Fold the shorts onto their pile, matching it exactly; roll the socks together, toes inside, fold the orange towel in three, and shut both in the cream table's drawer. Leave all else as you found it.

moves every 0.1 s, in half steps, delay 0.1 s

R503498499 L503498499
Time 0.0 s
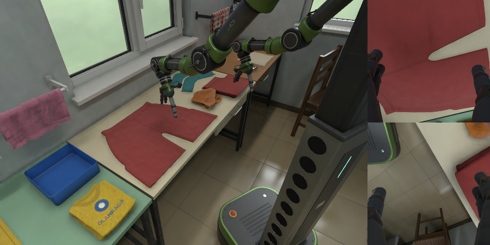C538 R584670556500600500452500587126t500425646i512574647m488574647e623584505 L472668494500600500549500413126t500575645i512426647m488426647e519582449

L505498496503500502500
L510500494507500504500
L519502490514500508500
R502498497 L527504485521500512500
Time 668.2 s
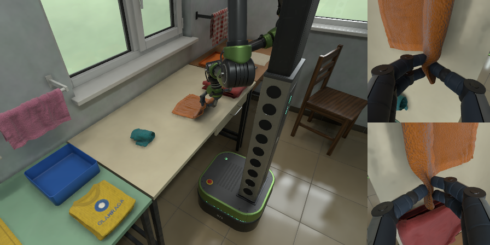C538 R549676555461588526427453549003t500491643i512511646m488512645e636588570 L522676515461588526573547451002t500509643i512489645m488490645e543588430

R493460505 L494460503502500504500
R493464505501500503500 L493464505502500504500
R493472505501500503500 L494472503
R495480504 L495480504501500503500
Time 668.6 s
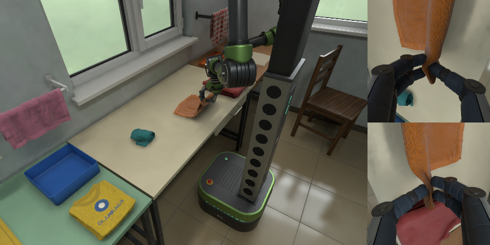C538 R548669556459587527428451548003t500491643i512511646m488512645e638587571 L521669516459587527572549452002t500509643i512489645m488490645e543587428

R496488502502500501500 L497488501
hold
R500498500 L500498500
hold
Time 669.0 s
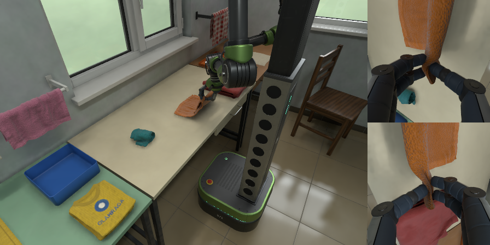C538 R547667557458587527428450548003t500491643i512511646m488512645e638587571 L520667516458587527572550452002t500509643i512489645m488490645e543587427

hold
R507500495498502499500 L504500498
R515500490498500496500 L506500497499500497500
R522500485495500493500 L510500494497500494500
R529500482493500492500 L511500493495500493500
R529502482493500489500 L512502491495500493500
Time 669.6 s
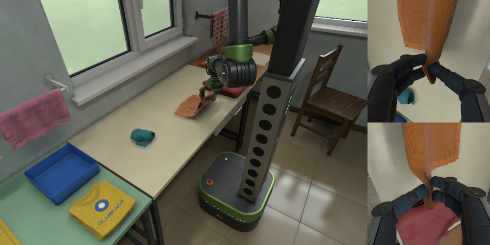C538 R550667555460588526427452549003t500491643i512511646m488512645e639586572 L521667515459587527573549451002t500509643i512489645m488490645e543587427

R522506485493500489500 L515504490493500492500
R516514488493500489500 L516514488493500492500
R511526493493500492500 L515526490494500490500
R507536495495500493500 L513538489494500490500
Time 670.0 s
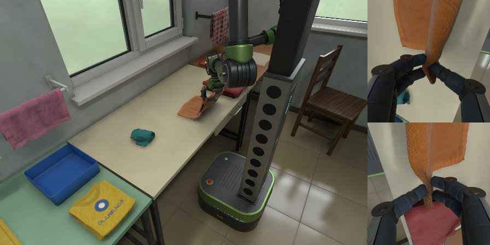C538 R554669552467592522424460551003t500491643i512511646m488511645e638586572 L524669513465591523575542449002t500509643i512489645m488490645e543587428

R505544496495500493500t500521488 L510544490493500489500
R502546497495500493500 L507546492493500489500
R499548497495500493500 L505546496494500490500
R497548501495500493500 L500546500493500492500
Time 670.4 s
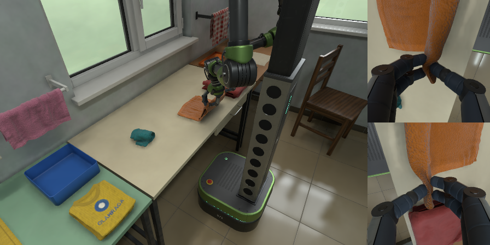C538 R555676551471594519422465552003t500491643i512511645m488511645e636588570 L526676512470593520578536448002t500509643i512489645m488490645e544588431

R494546503495500493500 L498546499493500492500
R493544505493500492500 L497544501493500492500
R490538506493500492500 L497540501494500490500i500518492
R486530508493500492500 L493530505494500490500
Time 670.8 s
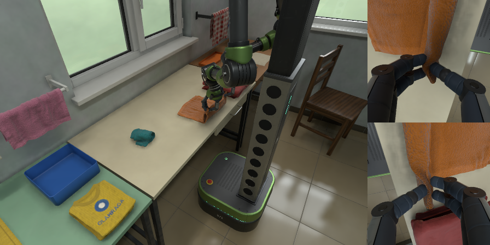C538 R554685552476596516420471553003t500491643i512511645m488511645e630591565 L526686512476596515580529447002t500509643i512489645m488490645e545591438

R480522511493500492500 L486522508495500493500
R472516516494500490500 L476516514495500493500
R466512522496502491500 L468512519495500493500
R460508525496502491500 L461510524493500492500
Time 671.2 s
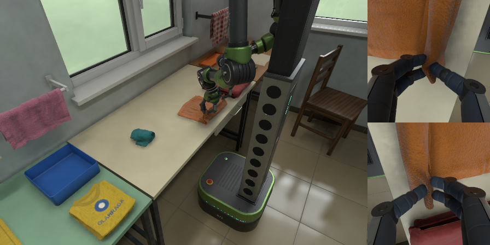C538 R550690554481598512419478554003t500490643i512510645m488511645e622593561 L523690513481597512581523446002t500509643i512489645m488490645e546593445

R460508525495500493500 L460508525493500492500
R461508524495500493500 L460508525495500493500
R464508523497500494500 L463508525496500495500
R464508523497500494500 L464508523496500495500
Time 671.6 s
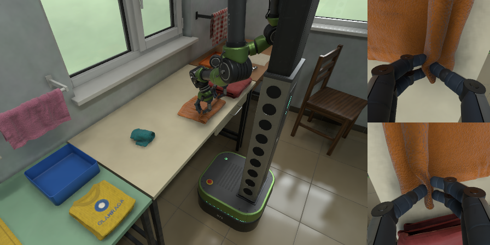C538 R544691558486599509418483555003t500490643i512510645m488511645e615595559 L517691517486599509582517445002t500509643i512489645m488490645e545595453

R465508524 L466508522496500495500
R465508524498500496500 L466506522496500495500
R466506522497500494500 L466506522496500495500
R467506521497500494500 L466506522496500495500
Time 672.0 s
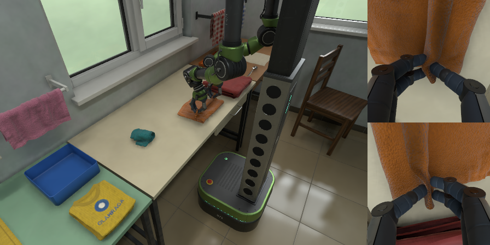C538 R537693563489599507418487555003t500490643i512510645m488511645e603596560 L510693522489599507582513445002t500509643i512489645m488491645e540596464

R470504520 L468504519498500496500
R476504514498500496500 L475502516498500496500
R483502509 L482502511
R493500505
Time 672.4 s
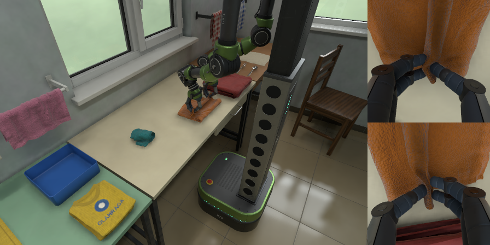C538 R532694566492600505417490555003t500490643i512510645m488511645e597596560 L504694525492600505583510445002t500509643i512489645m488491645e537596469

hold
L502498501500500500500
hold
hold
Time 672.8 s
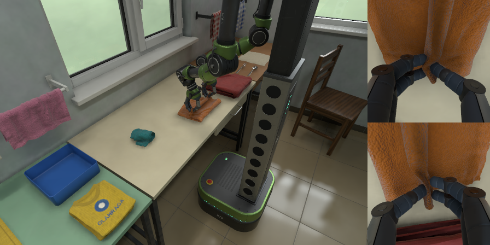C538 R530694567493600505417491555003t500490643i512510645m488511645e595596561 L503694526492600505583509445002t500509643i512490645m488491645e536596470

R497500501 L497500501
R494500503498500499500 L495502501
R487502506 L488502505499500497500
R483502509499500497500 L485502505
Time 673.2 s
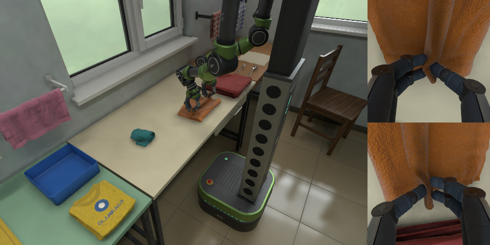C538 R530694567493600505417491555003t500490643i512510645m488511645e594596561 L503694527492600505583509445002t500509643i512490645m488491645e535596471

R477504512499500497500 L482504508498500496500
R476504514 L481504510
R476506514498500496500 L478506510
R477506512 L478506510499500497500
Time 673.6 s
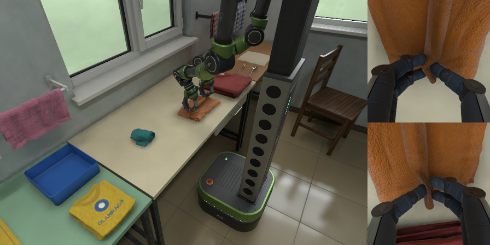C538 R525695570494600504417493555003t500490643i512510645m488511645e587595563 L499695528495600503583506444002t500509643i512490645m488491645e531596476

R477506512 L478506510498500496500
R477506512499500497500 L479504513
R476506514498500496500 L480506511497500498500
R474506513 L480506511
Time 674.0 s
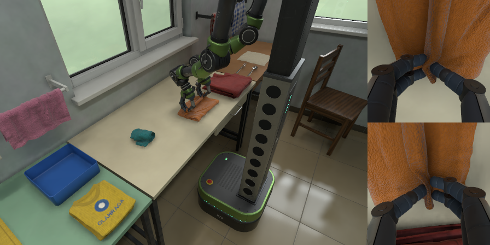C538 R521697572496600503417495555003t500490643i512510645m488511645e579594565 L495697531496600502583505444002t500509643i512490645m488491645e527595481

R476508514 L480508511498500496500
R476508514 L480508511
R476508514498500499500 L480508511499500497500
R477508512 L481508510498500499500
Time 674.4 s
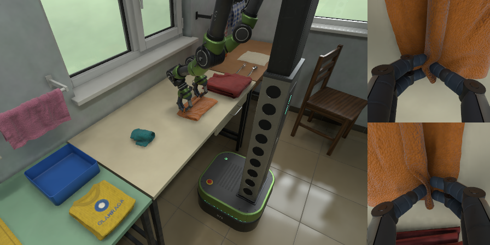C538 R517698574497600502417497556003t500490643i512510645m488511645e573593566 L491698532498600501583502444002t500509643i512490645m488491644e523593486

R480508511 L482508511498500499500
R482506511 L484508512499500497500
R485504510 L489506507499500497500
R490504506 L491504504
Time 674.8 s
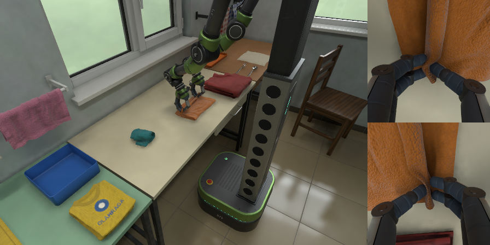C538 R513700577498600501417497556003t500490643i512510645m488511645e565590569 L488700535499600500583501444002t500509643i512490645m488491644e518591492

R495502504
hold
R503498499499500497500
hold
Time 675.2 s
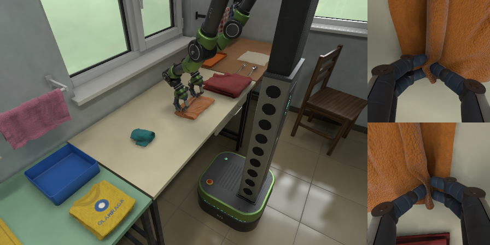C538 R511700578498600501417498556003t500490643i512510645m488511645e561588570 L487700535500600500583500444002t500509643i512490645m488491644e515590494

hold
hold
hold
hold
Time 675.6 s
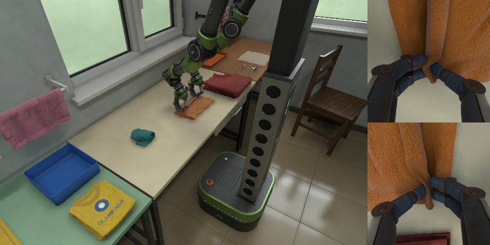C538 R511700577499600501417499555003t500490643i512510645m488511645e560588570 L487700535500600500583500444002t500509643i512490645m488491644e515590494

R500498500502500504500t500520489i500484493m500483493 L500498500501500503500t500480489i500517493m500515494
Rt500517491i500486494m500486494 L500498500502500504500t500481490i500516493m500514494
R500498500503500506500t500512494i500490496m500490496 L499498502505500507500t500486493i500512495m500510496
R499496502503500506500t500511495i500492497m500492497 L500500500505500507500t500498499i500502499m500501500
R499496502505500507500t500507497i500495498m500494498 L499498502505500507500t500506502i500496501m500495502
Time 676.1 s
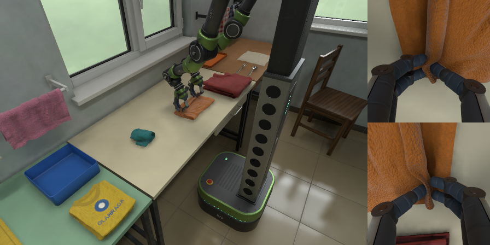C538 R511700578496600502417496555004t500490643i512510645m488511645e564589569 L486700536497600502583504444003t500510643i512489645m488491645e518591492

Rt500498500i500502500m500502500 L497498501505500507500t500509502i500493501m500491502
R497498501504500505500t500492501i500507501m500506501 L497498501505500507500t500510502i500492501m500491501
R496498502503500506500t500491502i500508501m500507501 L497498501505500507500t500509501i500493501
R496496502505500507500t500489502i500509501m500508501 L499496502505500507500t500509501m500496500
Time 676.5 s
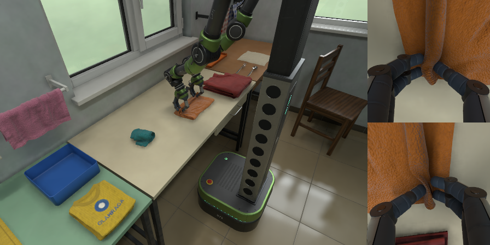C538 R510700578493600505417491555012t500485644i512514646m488514646e566590568 L485700536492600505583509445019t500519645i512482646m488482647e520592489

R499496502505500507500t500494501 L499496502505500507500t500509500i500496500m500496500
R496496502505500507500t500495500i500505500m500505500 L499496502503500506500t500507500
R496496502505500507500t500497500i500504500m500504500 L496496502503500506500t500507500i500496500m500495500
R496498502505500507500t500496500i500504500m500504500 L496498502503500506500t500503500
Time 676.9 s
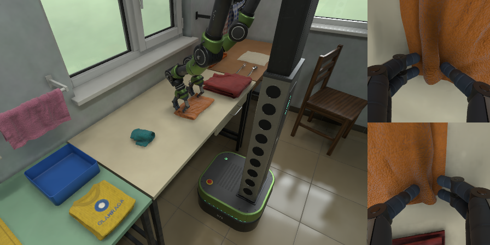C538 R509699579488599508418486555027t500477645i512521646m488521646e570592567 L485700537488599507582514445033t500528646i512478647m488478647e522593487

R495496504505500507500t500496500i500504500m500504500 L495496504505500507500i500495500m500495500
R493492505505500507500t500496500i500504500m500504500 L493494505505500507500t500499500
R493488505505500507500t500496500i500504500m500504500 L492488507507500508500t500501500i500495500m500496500
R492476507507500511500t500496500i500504500m500504500 L490474506507500511500m500497500
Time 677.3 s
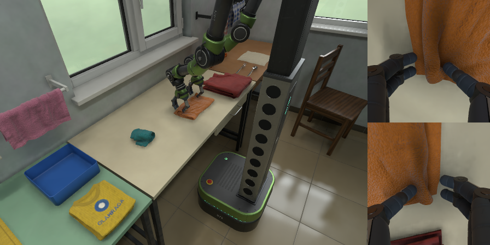C538 R508699580484598510418481555036t500473645i512525646m488525647e572592567 L484699537484598510582518445039t500530646i512474647m488474647e523593485

R492462507508500514500i500503500m500503500 L493460505509500512500
R496450502508500514500 L496452502509500512500
R501448498507500511500t500499500i500502500m500502500 L501450498509500512500i500499500m500499500
R507448495507500511500i500501500m500501500 L507450495507500511500m500499500
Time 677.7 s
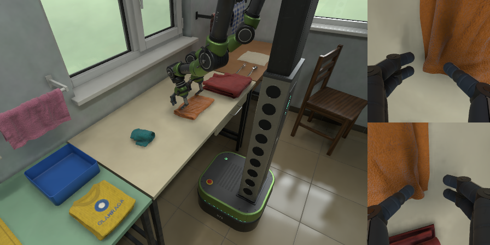C538 R506692581476596515420472553043t500469646i512529646m488529647e582595564 L482692539477596515580528447043t500531646i512471647m488471647e530595478

R510452494507502508500 L510452494506500510500
R510468494505500507500 L507466495
R505484496502500504500 L505484496502500504500
hold
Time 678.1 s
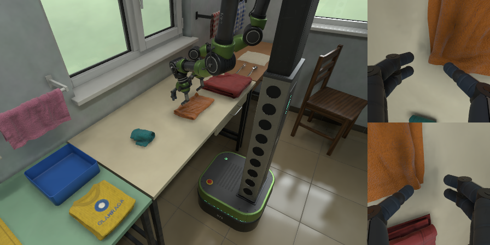C538 R507685580472594518422466553044t500469646i512530646m488530647e588596562 L483685538472594518578533448044t500531646i512470647m488470647e534596473

hold
hold
R503498499 L497496494498504499500t500502500i500498500m500499500
R505494499t500499500i500501500m500501500 L493494484497510498500t500504500i500496500m500497500
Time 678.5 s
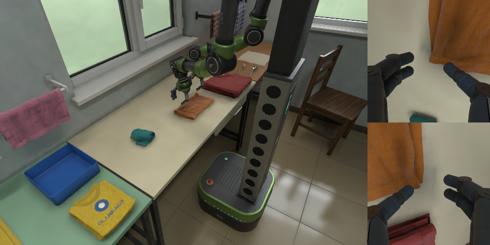C538 R507684580471594519422466552044t500469646i512530646m488530647e589596562 L483684538471594519578534448044t500531646i512470647m488470647e534596472

R510492499502500501500 L484490472494514499500
R512490500502500504500 L478490462492520498500t500503500i500497500m500496500
R513488498i500501500m500501500 L473488455490524497500t500504500i500496500m500496500
R513486498502500504500t500499500i500501500m500501500 L470488448489526496500m500496500
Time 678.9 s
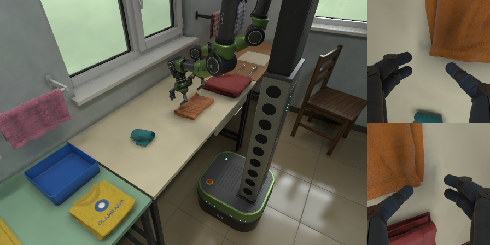C538 R508683580471594519422465552046t500468646i512531646m488531647e591596562 L480683534474595518574532440050t500534646i512467647m488467647e534596472

R515486497 L466488446488526497500t500505500i500495500m500495500
R517486498502500504500t500499500i500501500m500501500 L466488446488528497500
R517486498502500504500t500499500 L467490444488528497500t500505500i500495500m500495500
R520488498502500504500t500499500i500501500m500501500 L467492444488528497500
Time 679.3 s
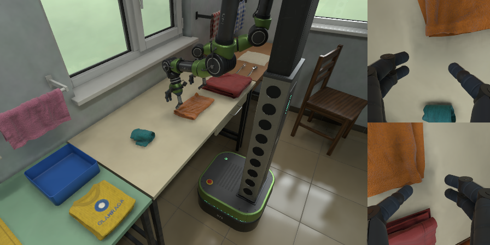C538 R511680580469593521423462552047t500467645i512532646m488531647e597596560 L473681523480597515562524425061t500540646i512462647m488462647e533596471

R517488498502500504500i500501500m500501500 L467492442488528497500t500505500i500494500m500494500
R520488498502500504500t500499500i500502500m500502500 L466494443488528497500i500496500m500496500
R520490498502500504500t500499500i500501500 L467496442489530498500t500505500i500494500m500494500
R520490498504500505500i500501500 L467498442490530497500i500496500
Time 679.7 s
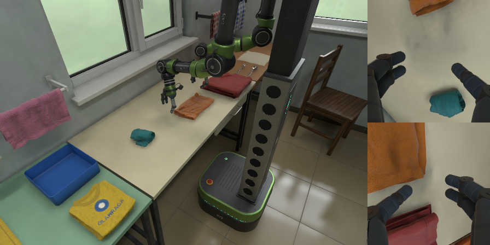C538 R514678580466592522424460551049t500466645i512533646m488533647e601596559 L467680512485598511547517414071t500544646i512457647m488457647e533596471

R520490498505500507500t500499500i500501500 L466498439490532497500t500505500i500495500m500495500
R520490498505500507500t500499500m500501500 L466500439490534497500t500504500i500496500m500496500
R523490497505500507500i500501500 L467500437492536498500t500505500i500495500m500495500
R523490497505500507500t500498500i500501500m500501500 L468502435492536498500t500504500i500496500m500496500
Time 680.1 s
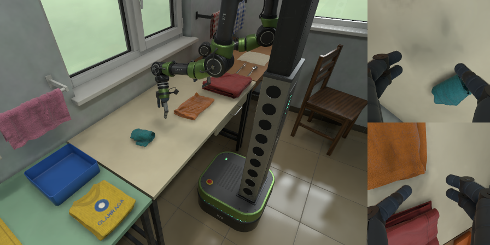C538 R517677579463590524426456550051t500466645i512533646m488534647e608596558 L460680501489599509529512405081t500549646i512452647m488452647e532596471

R524492498506500510500i500501500 L468502435492536498500t500505500i500495500m500495500
R524492498506500510500i500502500m500501500 L468502435492536498500t500504500i500496500m500496500
R526492499507500508500i500501500 L465502436492536498500t500505500i500495500m500495500
R526492499505500507500t500499500i500501500m500502500 L465504436492536498500t500505500i500495500m500495500
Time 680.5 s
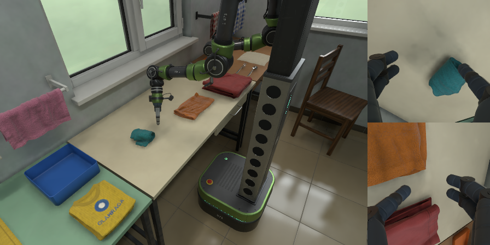C538 R521675579459587527428451549053t500464645i512534646m488534647e613595557 L455680491493599507509508401090t500554646i512447647m488447647e532596471

R527494497505500507500i500501500m500501500 L461506439492536498500t500505500i500495500m500495500
R525494496505500507500m500501500 L459510439492534498500t500504500i500496500m500496500
R526496494505500507500 L455518446493530496500
R524494495505500507500 L453526457494526494500t500502500i500498500m500498500
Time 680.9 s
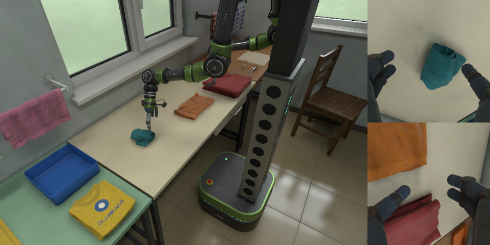C538 R526674579454584530431445547055t500463645i512535646m488535646e622593556 L447682479497600504484503401102t500560646i512441647m488441647e528596471

R523496497505500507500 L458526469496522495500
R517496498 L467522477497516498500
L483512486
L494504494
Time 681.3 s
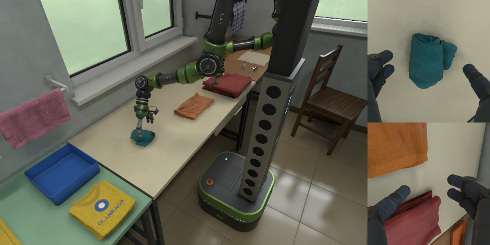C538 R529673578451581532433442545055t500463645i512535646m488535646e626592556 L440686473500600501472501404104t500561646i512440647m488440647e521595472

R504500498 L500498500500500500500
hold
R503500499
L503500499t500501500i500499500m500499500
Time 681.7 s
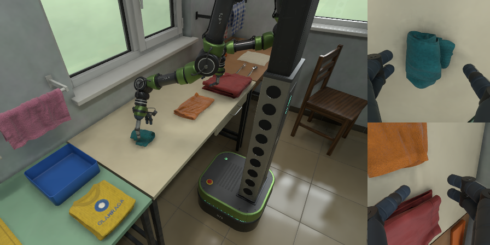C538 R529673578451581532433441545055t500463645i512535646m488535646e626592556 L439687473500600501471501404104t500561646i512440647m488440647e520595472

L501506498
L498512499t500502500i500498500m500498500
L496520500
L496526500t500502500i500498500m500498500
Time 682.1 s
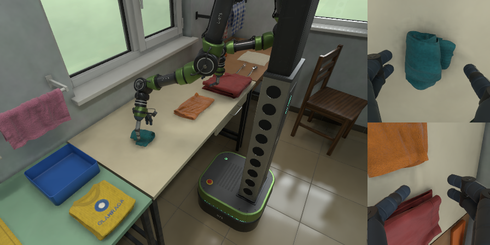C538 R529673578451581532433441545055t500463645i512535646m488535646e626592556 L438689473500600501471501404108t500563646i512439647m488439647e518594472

L497534498
L497536498
L498540499
L500540500
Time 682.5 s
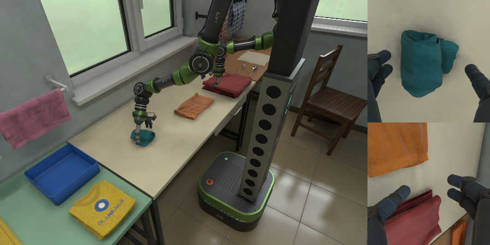C538 R529673578451581532433441545055t500463645i512535646m488535646e626592556 L438695472500600501471501404110t500564646i512437647m488437647e515593473

L500538500
L500534500
L503526499
L503518499
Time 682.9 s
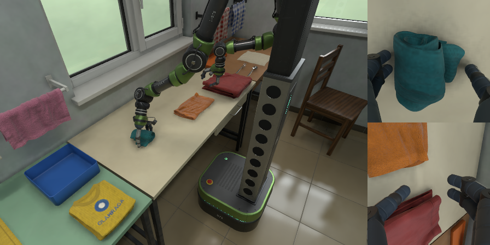C538 R529673578451581532433441545055t500463645i512535646m488535646e626592556 L437703472500600501471501404110t500565646i512437647m488437647e506591475

L503510499
hold
hold
hold
Lt500500499
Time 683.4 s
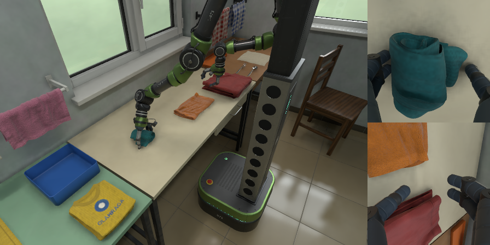C538 R529673578451581532433441545055t500463645i512535646m488535646e626592556 L437704472500600501471501404110t500565646i512437647m488437647e505590475

Lt500498500i500501500m500501500
Lt500496501i500503500m500503500
L502500501t500487502i500509501m500509501
Lt500477502i500517502m500517502
L502500504t500470500i500522501m500522501
Lt500472499i500521500m500521500
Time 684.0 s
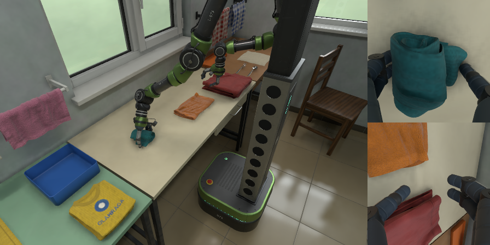C538 R530673578451581532433441545055t500463645i512535646m488535646e626592556 L437704473500600501471501404080t500548647i512451648m488451648e505590475

L505504503t500482497i500515498m500515498
L505504503t500486496i500516497m500516497
Lt500491497i500514497m500514497
L503502502t500500499i500504499m500504499
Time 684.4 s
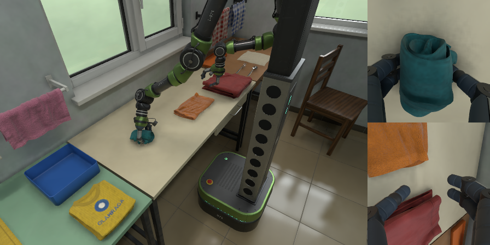C538 R529673578451581532433441545055t500463645i512535646m488535646e626592556 L438704473500600501471501404044t500528644i512467646m488467646e505590475

Lt500506501i500498500
L503498502t500518502i500485501m500486501
Lt500509502i500494501m500495501
L503500502t500516502i500489501m500489501
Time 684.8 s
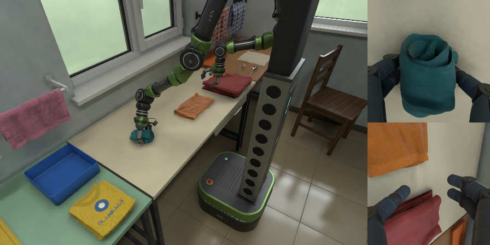C538 R529673578451581532433441545055t500463645i512535646m488535646e626592556 L438704474500600501471501404054t500535645i512464646m488464646e505590475

Lt500518500i500489500m500489500
L503502502t500516500i500493500m500493500
Lt500512499i500496500m500496500
Lt500503500
